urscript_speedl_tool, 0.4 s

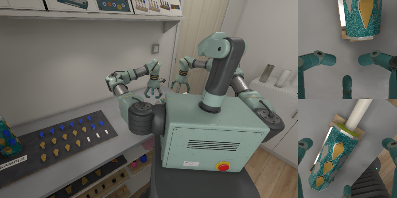R 261 517 934, -3 100 4, 60 5 -80, 138, tips 0 -77 147, 67 39 147, -67 39 147. L 55 530 860, 0 100 1, 87 0 -49, 43, tips 0 30 132, 26 -15 132, -25 -15 132. Base. Camera 659, 3 54 84, 100 -5 0

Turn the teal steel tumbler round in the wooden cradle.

speedl(in_tool([-0.089, -0.010, 0.050, -0.17, 0.00, -0.02]), a=5) # right
rq_move(8) # right
set_thumb([0.000, 0.000, 0.000]) # right
set_index([0.000, 0.000, 0.000]) # right
set_middle([0.000, 0.000, 0.000]) # right
speedl(in_tool([-0.117, -0.091, 0.013, -0.01, 0.00, -0.38]), a=5) # left
rq_move(176) # left
set_thumb([0.000, 0.000, 0.000]) # left
set_index([0.000, 0.000, 0.000]) # left
set_middle([0.000, 0.000, 0.000]) # left
set_base([0.000, 0.000, 0.000])
